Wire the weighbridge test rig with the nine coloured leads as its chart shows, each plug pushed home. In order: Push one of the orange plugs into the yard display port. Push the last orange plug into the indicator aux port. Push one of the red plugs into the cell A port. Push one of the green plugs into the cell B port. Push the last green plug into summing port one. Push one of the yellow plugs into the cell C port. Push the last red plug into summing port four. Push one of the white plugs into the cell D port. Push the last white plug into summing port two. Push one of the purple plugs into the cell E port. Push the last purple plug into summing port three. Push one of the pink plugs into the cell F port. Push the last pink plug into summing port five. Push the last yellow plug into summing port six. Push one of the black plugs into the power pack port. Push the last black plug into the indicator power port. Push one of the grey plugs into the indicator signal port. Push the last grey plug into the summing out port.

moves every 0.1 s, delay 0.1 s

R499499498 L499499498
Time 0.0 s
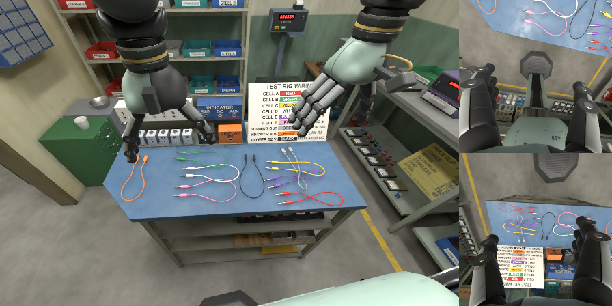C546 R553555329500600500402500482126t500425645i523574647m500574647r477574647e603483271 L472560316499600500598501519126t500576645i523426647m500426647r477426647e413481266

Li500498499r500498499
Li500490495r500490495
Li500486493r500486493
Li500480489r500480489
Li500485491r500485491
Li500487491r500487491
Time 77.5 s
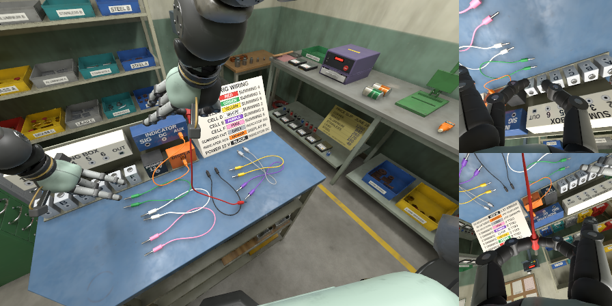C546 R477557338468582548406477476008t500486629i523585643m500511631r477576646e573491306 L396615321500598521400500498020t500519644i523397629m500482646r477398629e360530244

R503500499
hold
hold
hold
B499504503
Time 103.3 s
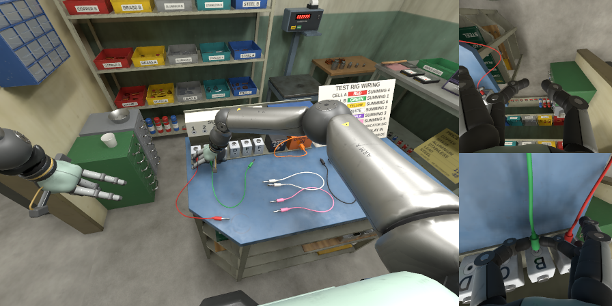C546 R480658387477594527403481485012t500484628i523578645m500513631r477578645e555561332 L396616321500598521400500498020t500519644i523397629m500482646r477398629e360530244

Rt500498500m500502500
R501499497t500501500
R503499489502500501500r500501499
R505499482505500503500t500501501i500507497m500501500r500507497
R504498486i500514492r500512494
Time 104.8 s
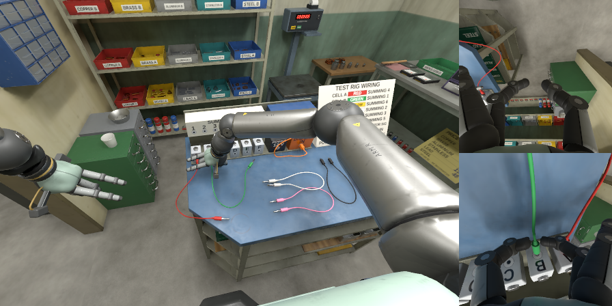C546 R481658383475592531404479484012t500485629i523602630m500514631r477601631e562561332 L396615321500598521400500498020t500519644i523397629m500482646r477398629e360530244

Rt500499500i500500499m500498500r500502498
R501499500t500500499i500500499m500498499
R500499504t500505497i500497502m500491496r500500499
R499500509t500501501i500501499m500501501r500504496
R499500511i500501500m500503502r500504496
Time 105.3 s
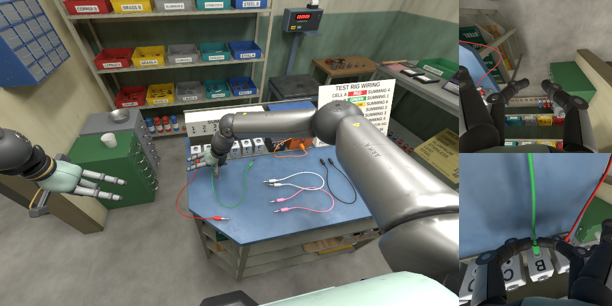C546 R481658383475592531404479484004t500487628i523601630m500508629r477599632e561561332 L396615321500598521400500498020t500519644i523397629m500482646r477398629e360530244

R499498514m500505503r500504496e487497501
R498499516i500501500m500503501r500504496e489499500
R498498518t500498503e490501500
Rt500498503r500504496
Ri500501499m500499500
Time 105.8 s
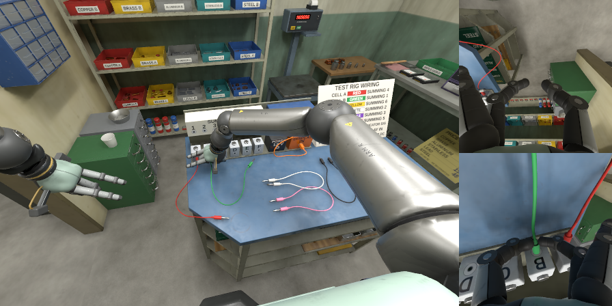C546 R480658388475592530404479484006t500489627i523602630m500512631r477598633e557561333 L396615322500598521400500498020t500519644i523397629m500482646r477398629e360530245

R501497504t500497504
R501497500
R502498500t500497504r500504496
R502499500
hold
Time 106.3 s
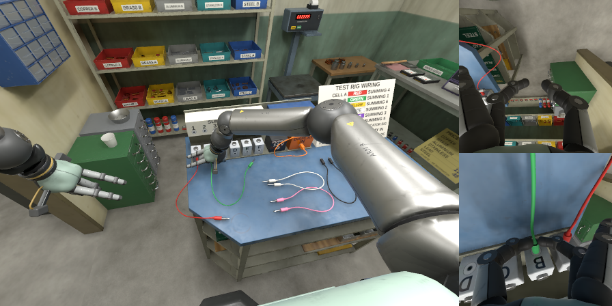C546 R480658387475592530404479484006t500488629i523601630m500511631r477598633e558561332 L396615321500598521400500498020t500519644i523397629m500482646r477398629e360530244

Rr500506494
Lt500501501
Lt500509504m500492503
Rt500499501r500504496 Lt500527506m500474505
Rt500501499 Lt500541504m500457503
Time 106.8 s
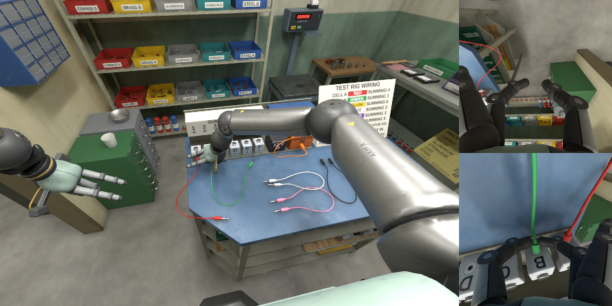C546 R480658387475592531404479484007t500486631i523601630m500511631r477599632e558561332 L396615321500598521400500498023t500521646i523397629m500481647r477398629e360530244

R501499499t500501498 Lt500547497m500454497
Lt500534495m500467495
Rt500501498m500500499 Lt500521495
Rr500504496 Lt500512496
hold
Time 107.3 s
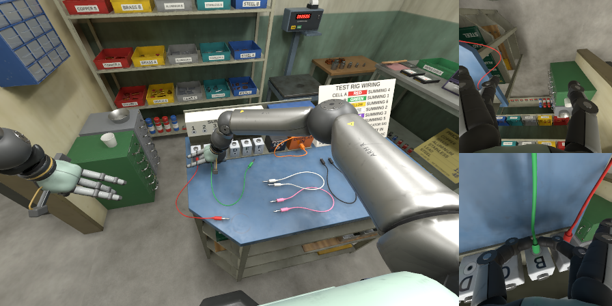C546 R480658387475592531404479484007t500486630i523601630m500511631r477598633e558561332 L396615321500598521400500498124t500570647i523397629m500428647r477398629e360530243

Rt500499499m500502500 L503499500t500501499m500501500
R501495496t500495499m500506500 L514501505500504499500t500496500m500505500
R502490493t500492500m500508500r500504496 L527504511501508498500t500492500m500508500
R504481490t500494500m500506500 L537506515501510497500t500490499m500510499
R505472486m500503500 L543507518502512497500t500490499m500510499
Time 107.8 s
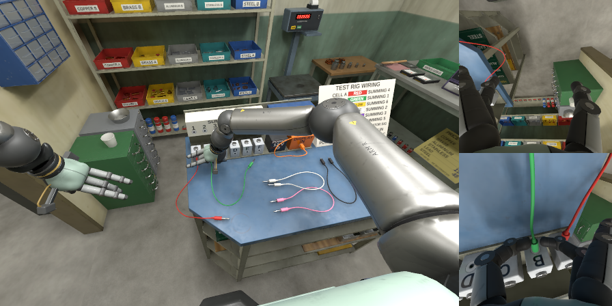C546 R480656386475592531404479484015t500483629i523601630m500516630r477598633e560559332 L401616324502598521400502504121t500571646i523397629m500432647r477398629e362529248

R508462481500500499500t500499500 L546507520503514496500t500491499m500510499e516494533
R513457478r500504496 L547507520503514496500t500493500m500510500
R523459477499498498500r500506494e526472496 L548507521503514496500t500494500m500511500
R534467478499497497500 L548508521504514496500t500494500m500511500
R546475481499497496500 L546507521504513496500t500493500m500512496
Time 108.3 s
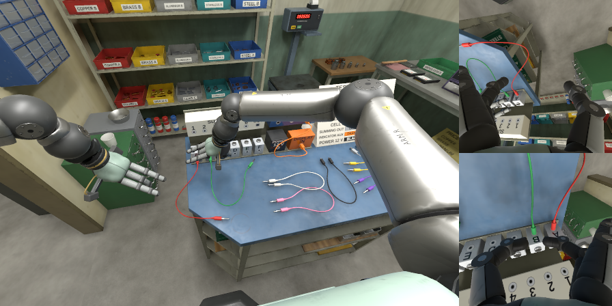C546 R486637376476592530404480483021t500480629i523601630m500519630r477598633e570547332 L426621335514596523404507528093t500559645i523397629m500448646r477398629e370526265

R555482483498497495500r500504496 L544507519504513496500t500492500m500512491e520503530
R560487483498496495500 L539506517504511497500t500491500m500511487
R561489483498495495500 L530505513503508498500t500491498m500510488
R562489484498495494500 L518503506502505498500t500491495m500510493
R561489484497496494500e542493475 Lt500491492m500510497
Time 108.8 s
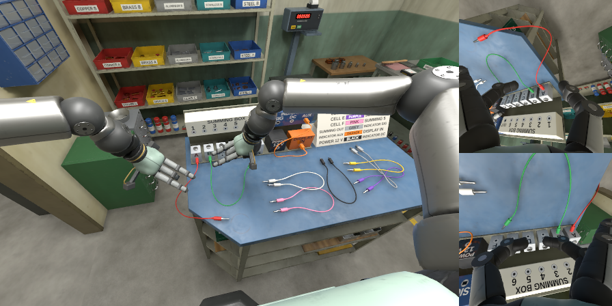C546 R514627367481594527404487476021t500480629i523601630m500519630r477599633e595540323 L447625345524594524413510549064t500548645i523397629m500467634r477398629e379529279

R561489484497496494500r500504496e541494472 Lt500491489m500510499
R561489484498496494500e538496470 Lt500490487m500506499
R559490485498496495500 Lt500490491m500505500
R556491486498496495500 Lt500492495m500502500
R549492487498496495500r500504496e525501473 Lt500493499
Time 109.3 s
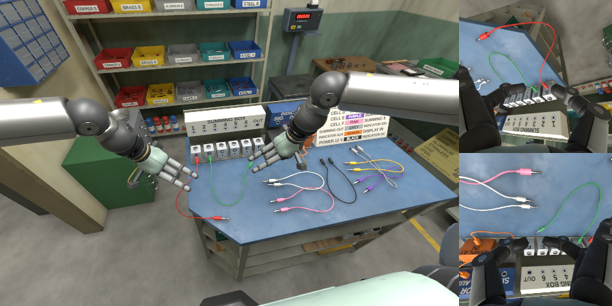C546 R547622358488597522405496469021t500480629i523601630m500519630r477598633e618538307 L449625346526593525414511550037t500532630i523397629m500478631r477398629e379529280

R538493489498497496500e516494479 Lt500494501
R521495494 Lt500493501
R506497498 Lt500496499i500501501m500506497r500501501
R500499499500500499500r500504496 Lt500499500i500501500m500501500r500500499
Lr500500499
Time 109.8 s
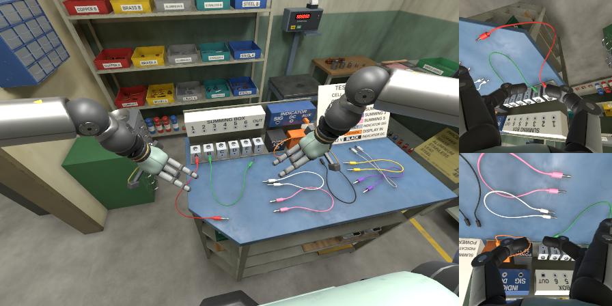C546 R564619354492598519406499465021t500480629i523601630m500519630r477598633e626538296 L449625346526593525414511550026t500523629i523397629m500480630r477398629e379529280

Rr500506494 L500499499t500499500i500499499r500499499
Li500496496r500499500
R499499499 L499499498i500496496m500499500
Rr500504496 Li500496497
Li500498498
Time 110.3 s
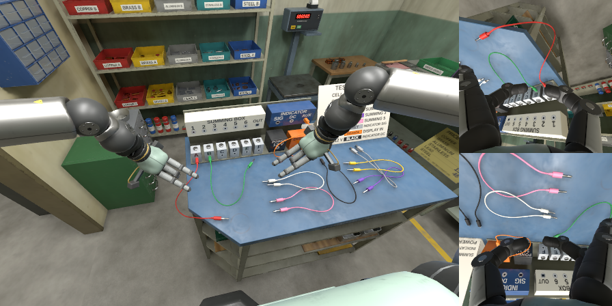C546 R564619354492598520407500464021t500480629i523601630m500519630r477599632e626538296 L449625346526593524414511550025t500523629i523400631m500481631r477397628e379529280

L499499499i500497497
Li500499499
R499499498
Rr500504496 B500496500
B502484498
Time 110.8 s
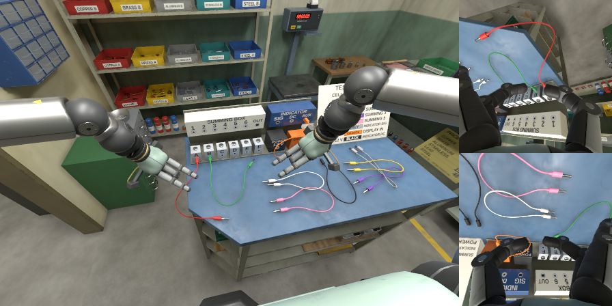C546 R564619354492598520407500464021t500480629i523601630m500519630r477598633e626538296 L448625346526593524414511550025t500522629i523397629m500480631r477397629e379529280

B503469496
L505499500500500501500 B504458495
Rr500504496 B504454495
B504458495
R498498498 L498499498 B503470497
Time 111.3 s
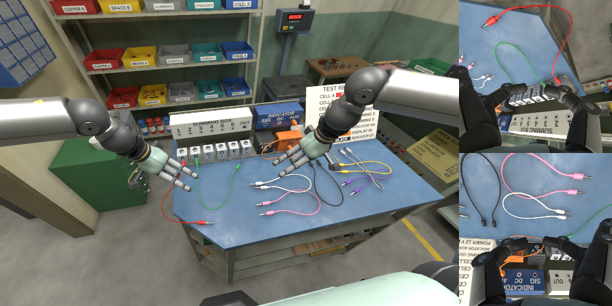C546 R564619354492598519406500465021t500480629i523601630m500519630r477598633e626538296 L449625346526594525414510550025t500522629i523397629m500480631r477397629e379529280

B502487499
Rr500504496
hold
Rr500506494
hold
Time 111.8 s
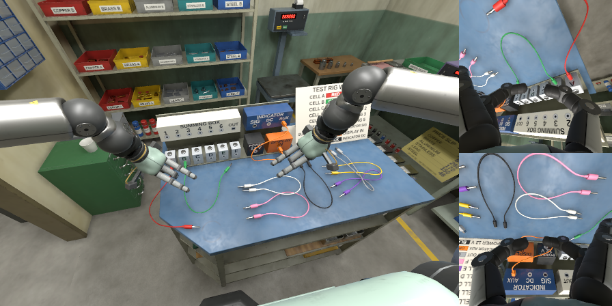C546 R563619354493598520407500464021t500480629i523601630m500519630r477598633e626537297 L448625346526593525414511550025t500522629i523397629m500480631r477397629e379529279

hold
Rr500504496
hold
hold
hold
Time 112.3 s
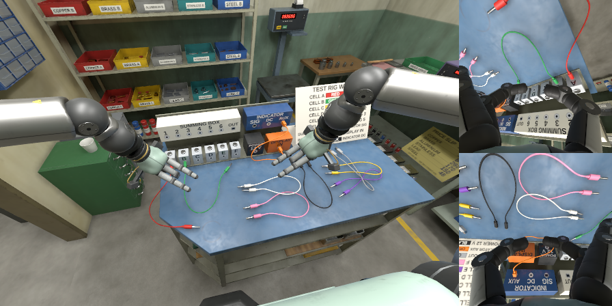C546 R563619354492598519407500464021t500480629i523601630m500519630r477599633e625538296 L448625346525594525414510550025t500522629i523397629m500480631r477397629e378529280

L512503507
Rr500504496 L527508517
L537512524
L542513527
L545513528e543511533
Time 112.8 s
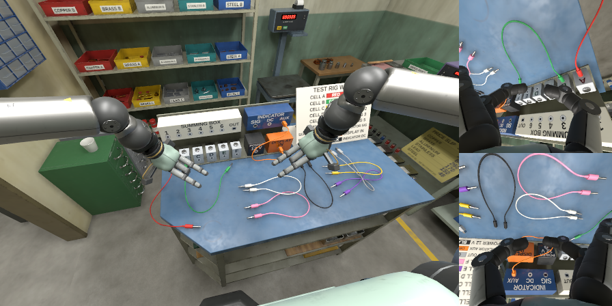C546 R564619354492598520407500465021t500480629i523601630m500519630r477598633e626538297 L458629353525594524414510550025t500522629i523397629m500480631r477397629e388531289

Rr500504496 L546514529e547512531
L545514529e550514528
L545515528e551516524
L542516527500500499500e551519520
Rr500504496 L538519525
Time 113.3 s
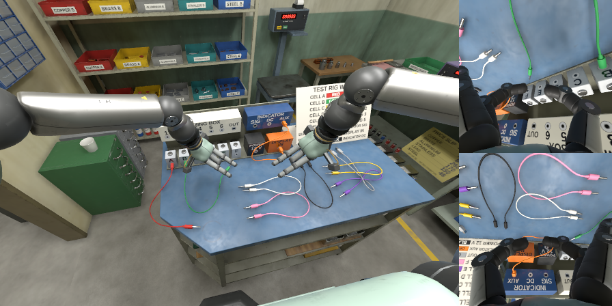C546 R564619354492598520407500465021t500480629i523601630m500519630r477598633e626538296 L483637369525594524414510550025t500522629i523397629m500480631r477397629e413538305

Rr500506494 L526524518
L515529511
L505529506
Rr500504496 L502525503
L500514500
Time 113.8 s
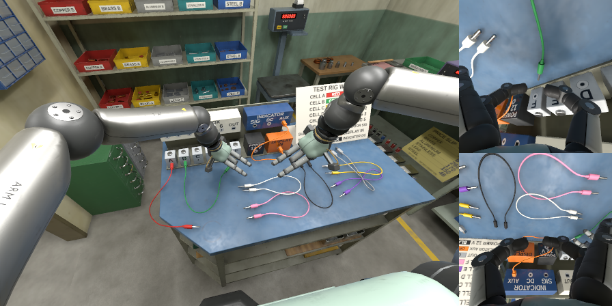C546 R563619354492598520407500465021t500480629i523601630m500519630r477599632e625538296 L496650378526594524414511551025t500522629i523397629m500480631r477397629e431550310

hold
hold
hold
Rr500504496
hold
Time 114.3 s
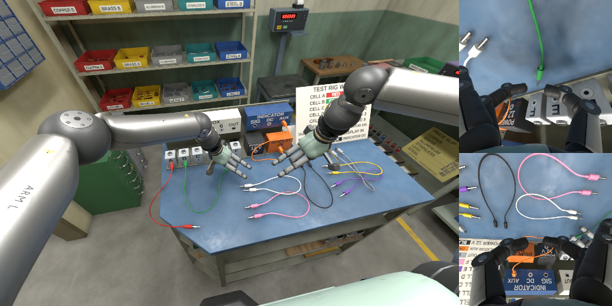C546 R563619354492598520407500464021t500480629i523601630m500519630r477598633e626538296 L496654379526593524414511551025t500522629i523397629m500480631r477397629e432553310

hold
L498511501499501498500
Rr500504496 L498521503498502497500
L498523502498502497500
L499517501
L499514499500501499500
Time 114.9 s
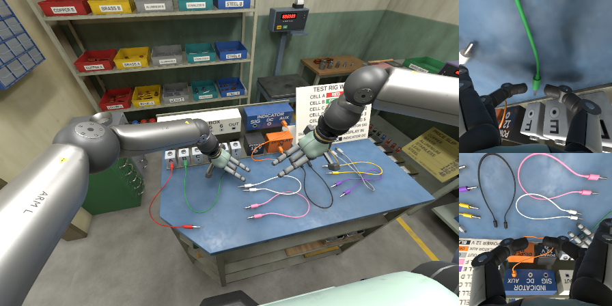C546 R563619354492598519407500464021t500480629i523601630m500519630r477598633e626538296 L496662380530593521416515552025t500522629i523397629m500480631r477397629e434559310

Rr500504496 L499510499
L499506498
Rr500506494 Lt500501502
hold
Lt500502503
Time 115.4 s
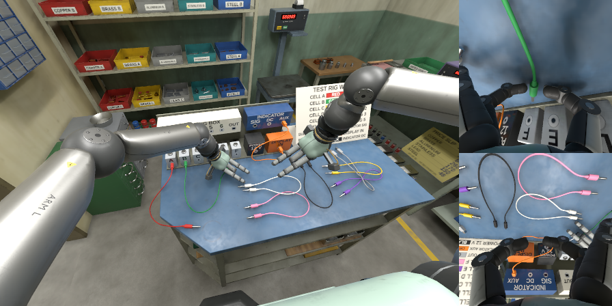C546 R563619354492598520407500464021t500480629i523601630m500519630r477598633e626538297 L496665381530593522417515553023t500521627i523397629m500480631r477397629e435562310

Rr500504496 Lt500501503m500502500
Lt500498503m500505500
Lt500497502m500505500
Lm500505500
Lt500498502m500505500
Rr500504496 L501504496m500505500
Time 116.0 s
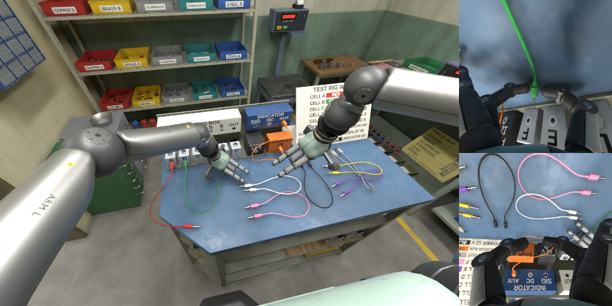C546 R563619354492598520407500464021t500480629i523601630m500519630r477598633e626538297 L496665381530593522416515553015t500518627i523397629m500485631r477397629e435562310

Lt500498502m500505500
Lt500498502m500501500
Lt500497499i500502502m500509494r500501501
Rr500504496 Lt500492496i500506505m500519487r500504503
L501503496t500487492m500525480r500507506
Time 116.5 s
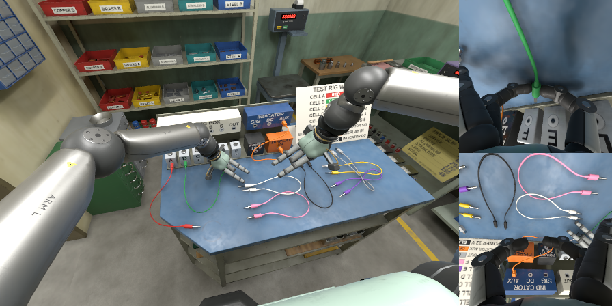C546 R563619354492598520407500464021t500480629i523601630m500519630r477598633e626538297 L496665381530593522416515553009t500515627i523398629m500488631r477398629e435562310

L500496496i500506505m500524483r500506505
L500486495t500485493i500506505m500525483r500506505
Rr500504496 L500473493t500486493i500506505m500523485r500506505e492480502
Rr500506494 L501463489t500490495i500507505m500518489r500507505e488474501
L498456486500499500500t500493496i500507504m500513492r500507504e483471499
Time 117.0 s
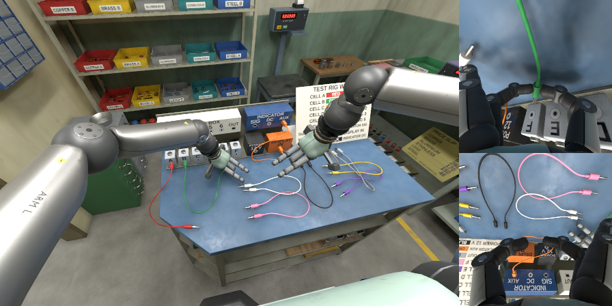C546 R563619354492598519407500464021t500480629i523601630m500519630r477598633e626538296 L496660379530593521417515553007t500515628i523406637m500490631r477406637e432558309

L493455485499497500500i500504503r500504503e480469497
Rr500504496 L482459488499493500500i500504502r500504502e477470494
L469467492498489501500t500491495i500504502m500515490r500504502e474478492
L457475496498485502500t500489493i500502501m500518488r500500499e473485491
L449479500498482502500t500488492i500503501m500520486e473487490
